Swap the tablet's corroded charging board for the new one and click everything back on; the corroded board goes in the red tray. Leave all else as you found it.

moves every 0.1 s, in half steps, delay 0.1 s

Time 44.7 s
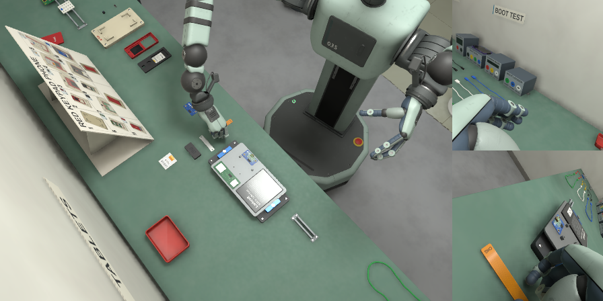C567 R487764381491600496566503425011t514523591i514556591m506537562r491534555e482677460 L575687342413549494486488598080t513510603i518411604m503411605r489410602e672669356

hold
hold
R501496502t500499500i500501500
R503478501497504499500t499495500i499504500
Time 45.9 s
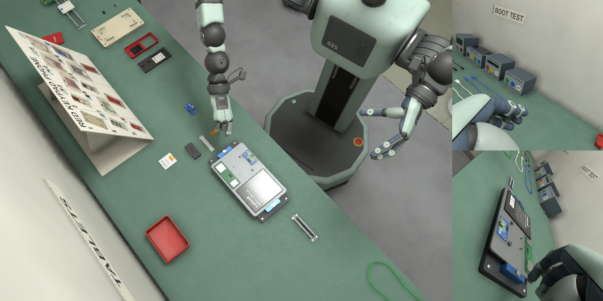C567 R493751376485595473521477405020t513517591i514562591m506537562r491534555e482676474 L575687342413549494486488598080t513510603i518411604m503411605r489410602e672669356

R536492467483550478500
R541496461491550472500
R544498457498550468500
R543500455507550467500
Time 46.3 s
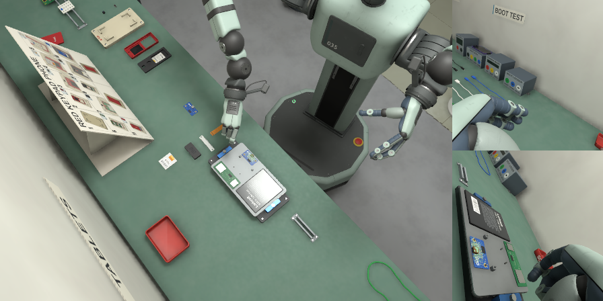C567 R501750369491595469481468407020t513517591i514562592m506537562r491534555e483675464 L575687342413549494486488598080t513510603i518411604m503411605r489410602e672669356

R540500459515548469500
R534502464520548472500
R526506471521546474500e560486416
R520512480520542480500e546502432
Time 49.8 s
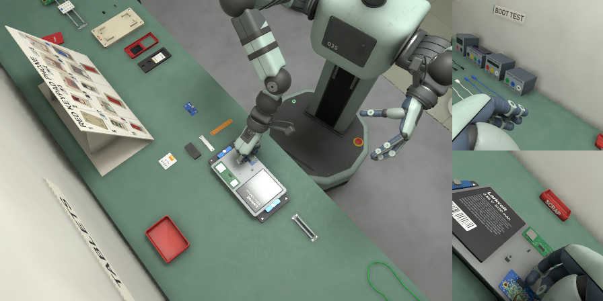C567 R514760357509599489426500433012t514522590i514556592m506537558r491534552e504670427 L575687342413549494486488598080t513510603i518411604m503411605r489410602e672669356

R499498503
R499494503m500500498r500501498
R501490502t501504499i501494498m500500498
R501484502m500500498r500501498
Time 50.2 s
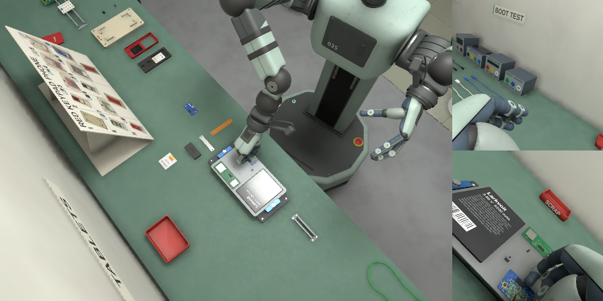C567 R513760357510599490426500433011t514522590i515554592m506537555r491534550e504670427 L575687341413549494486488598080t513510603i518411604m503411605r489410602e672669356

R499470503499496503500r500501498
R492454503496492505500m500501499
R469446501489480509500
R443450497483466514500
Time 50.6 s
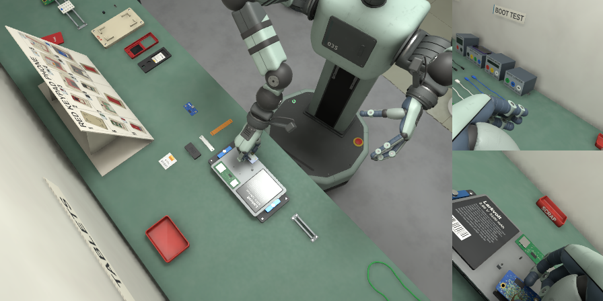C567 R513754357508599489427498431010t515522591i515554592m506537553r491535548e504666430 L575687341413549494486488598080t513510603i518411604m503411605r489410602e672669356

R417468494479458516500
R404484491478456517500
R401494488477456520500
R404494489475454521500
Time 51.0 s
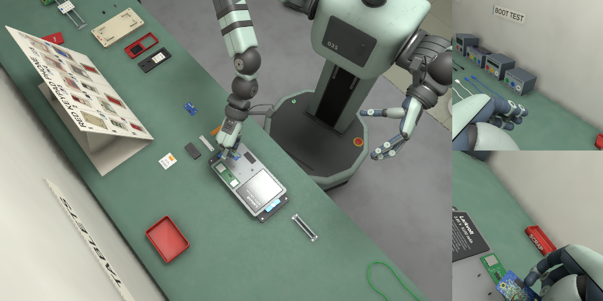C567 R497747355502597476450480415011t515522591i515554592m506538553r491535547e492668446 L575687342413549494486488598080t513510603i518411604m503411605r489410602e672669356

R402494490475454521500
R400492489475454521500
R402492490477458520500
R410492490479466516500
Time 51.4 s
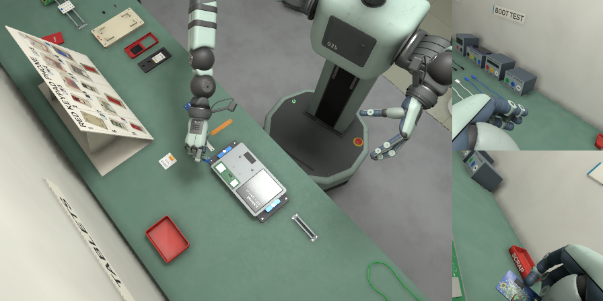C567 R478745351499592462480462410011t515522591i515554592m506538553r491535547e482680457 L575687342413549494486488598080t513510603i518411604m503411605r489410602e672669356

R424494493486474512500
R441494493491482508500
R469494496493492504500
R493498500497498502500
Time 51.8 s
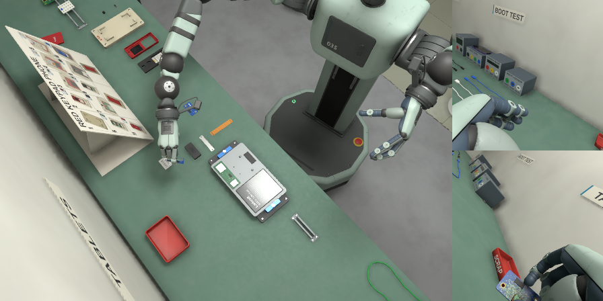C567 R458744349500587450507450414011t515522591i515554592m506538553r491535547e479689456 L575687342413549494486488598080t513510603i518411604m503411605r489410602e672669356

Rt500505497r500501499
R503498501
hold
hold
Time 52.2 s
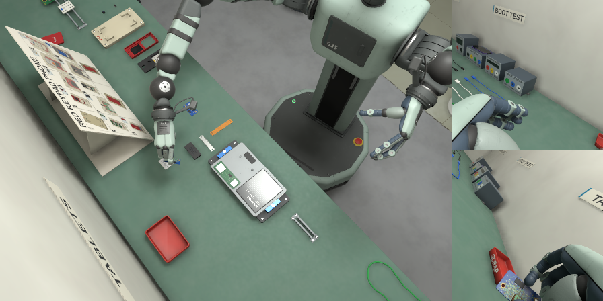C567 R457744348499586449508449414011t514523591i515554592m506538553r491536547e479690455 L575687342413549494486488598080t513510603i518411604m503411605r489410602e672669356

B507502503
B519506509
B532510515
B541513519
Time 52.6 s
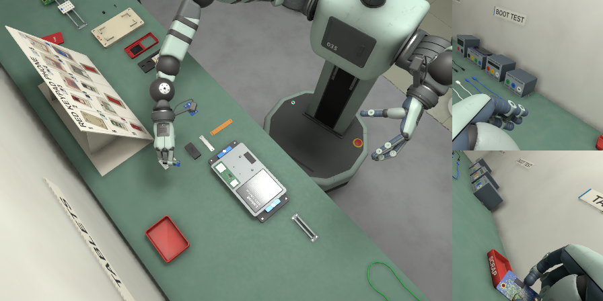C567 R457743345500586448509448415010t514523591i515554592m506538553r491536546e478690450 L575686340413548492485489598080t513510603i518411604m503411605r489410602e671669353

B547515522
B548516523
B545515521
R504494507500500500500 B537512518
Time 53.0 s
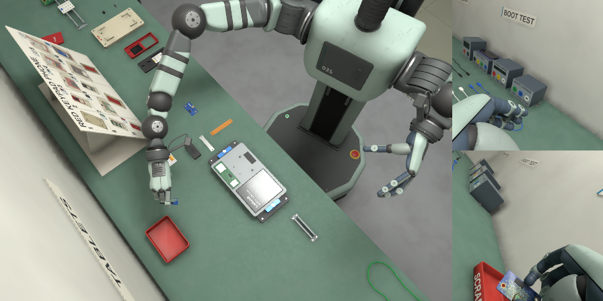C567 R457744319503586449513449415010t514523591i515554592m506538553r491536546e472690424 L575687320414549488480488597080t513510603i518411604m503411605r489410602e671669339

B527509513
B514504507
hold
hold
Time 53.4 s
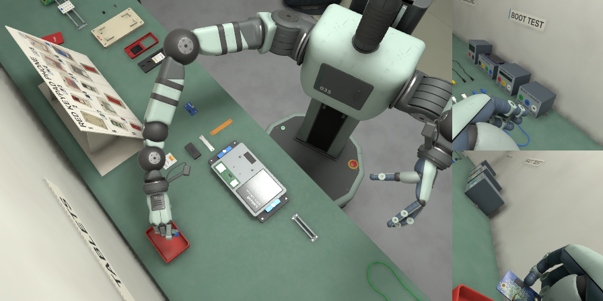C567 R458744297506586450518450415010t514523591i515554592m506538553r491536546e468690407 L576687304414549484475488596080t513510603i518411604m503411605r489410602e671669330

hold
hold
hold
hold
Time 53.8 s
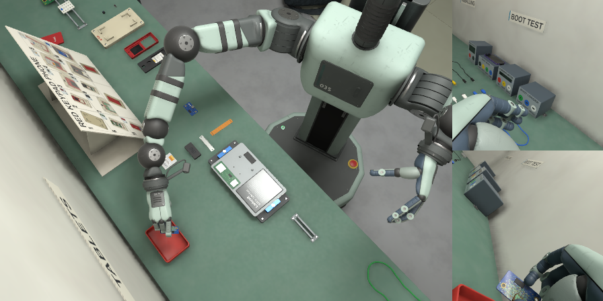C567 R458744299506586449517449416010t514523591i515554592m506538553r491536546e468690407 L576687306414549484475489596080t513510603i518411604m503411605r489410602e671669330

hold
hold
hold
R500500500502500499500
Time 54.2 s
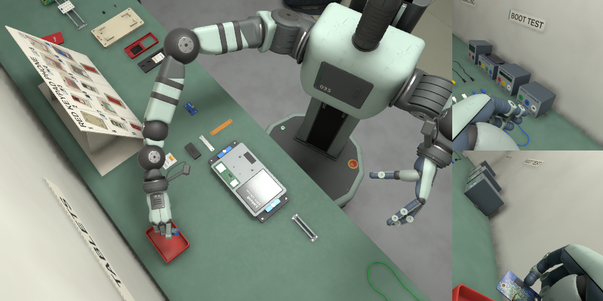C567 R458744298506586449518449416010t514523591i515554592m506538553r491536546e468690407 L576687305414549484475488596080t513510603i518411604m503411605r489410602e671669330

R491510496510500493500
R484520490519502488500
R484530490526502485500
R485536492529502483500
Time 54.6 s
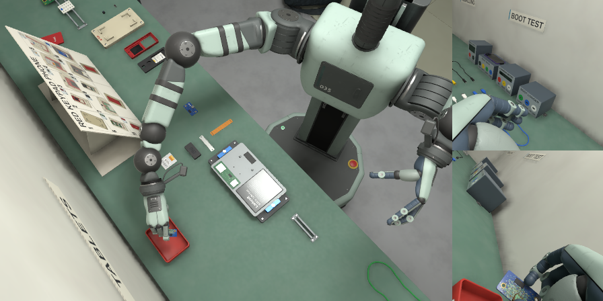C567 R456746297509589456515455412010t514523591i515554592m506538553r491536546e469691403 L576687305414549484475488596080t513510603i518411604m503411605r489410602e671669330

R491540496521502487500
R497538499509500496500
R499522503502500499500
R502506504
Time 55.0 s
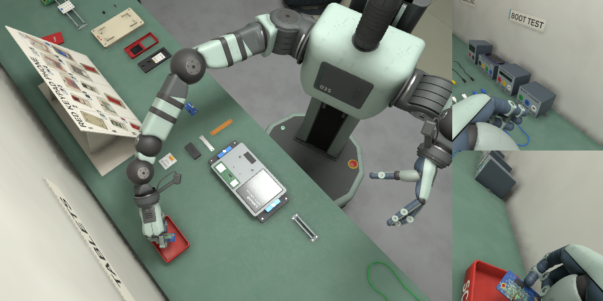C567 R455755296517594469511467406010t514523591i515554592m506538553r491536546e472697396 L576687305414549484475488596080t513510603i518411604m503411605r489410602e671669330

R502498504500500500500
hold
hold
hold
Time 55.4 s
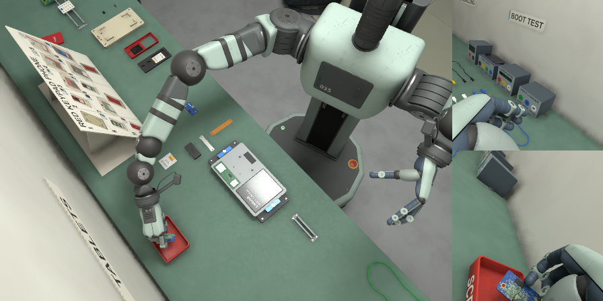C567 R455756296518594470511468406010t514523591i515554592m506538553r491536546e472698396 L576687305414549484475488596080t513510603i518411604m503411605r489410602e671669330

hold
R503498501t500503498
hold
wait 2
R503500501
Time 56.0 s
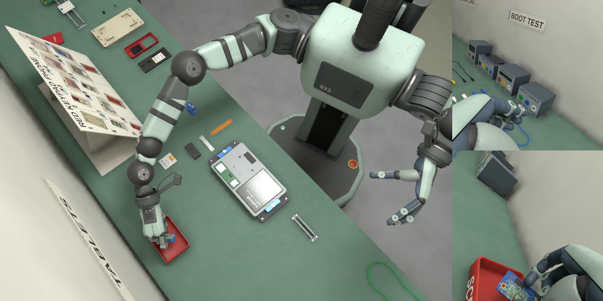C567 R455756296517594470511468406010t514523591i515554592m506538553r491536546e472698395 L576687305414549484475488596080t513510603i518411604m503411605r489410602e671669330

R503502496
R502504495
R501508497500498500500
R503508501
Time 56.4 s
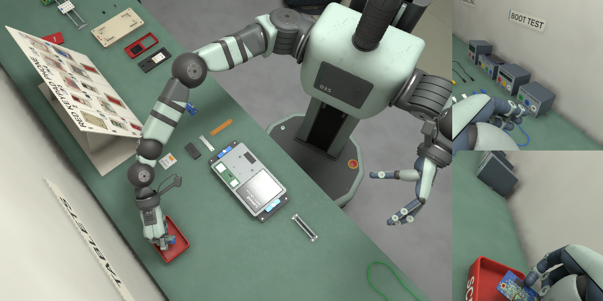C567 R455757295518594470511468406010t514523591i515554592m506538553r491536546e473699394 L576687305414549484475488596080t513510603i518411604m503411605r489410602e671669330

R501508502
R501510502
R501510502
R502510504
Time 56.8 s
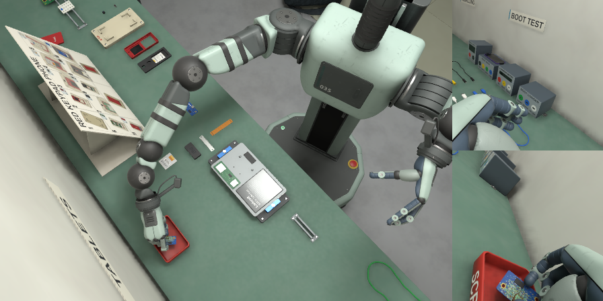C567 R455759295518594470511468406010t514523591i515554592m506538553r491536546e473701393 L576687305414549484475488596080t513510603i518411604m503411605r489410602e671669330

R502508504
R501510502
R501510502
R501510502
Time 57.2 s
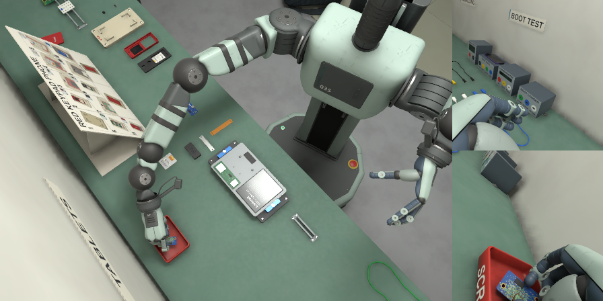C567 R455762295518594470511468406010t514523591i515554592m506538553r491536546e473702393 L576687305414549484475488596080t513510603i518411604m503411605r489410602e671669330

R501508502
R502508504
R502510504
R502498504
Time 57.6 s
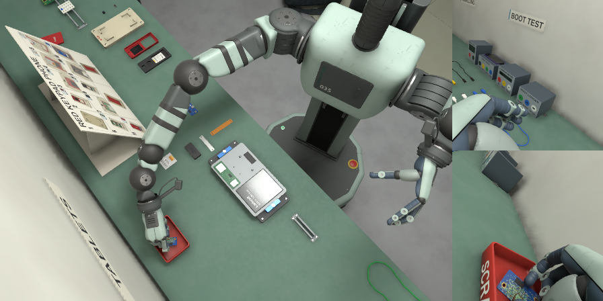C567 R455763295518594470512467406010t514523590i515555592m506538553r491536546e473704393 L576687305414549484475488596080t513510603i518411604m503411605r489410602e671669330

hold
hold
R501498502
hold
